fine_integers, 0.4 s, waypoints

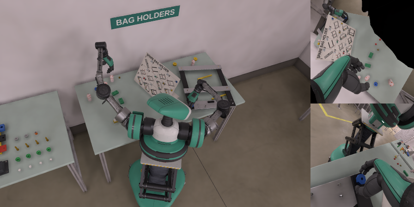R 494 -210 45, 0 2 -100, -85 52 1, 43, tips 16 18 124, 24 76 125, 6 76 125, -9 41 64, -21 39 58. L 478 516 356, -4 46 -89, -7 89 46, 44, tips 15 -17 125, 21 -76 125, 4 -76 125, -12 -77 122, -27 -79 109. Base. Camera -754 53 1652, 60 3 -80, 12 -99 6
49363,-21037,4547,-15339,27290,188,4312,1554,1788,12415,2407,7607,12498,602,7592,12513,-950,4069,6405,-2094,3895,5834,47783,51554,35645,1242,-30330,-7362,4394,1491,-1706,12475,2111,-7586,12534,382,-7614,12503,-1226,-7681,12183,-2741,-7892,10915,0,0,0

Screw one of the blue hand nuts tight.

49463,-21085,4653,-22279,22069,67,4353,1560,1782,12416,2409,7612,12496,624,7641,12489,-952,4065,6420,-2081,3893,5916,47790,51557,35621,1243,-30323,-7352,4394,1491,-1707,12474,2111,-7586,12534,382,-7615,12503,-1226,-7681,12183,-2741,-7892,10915,-3,0,-7
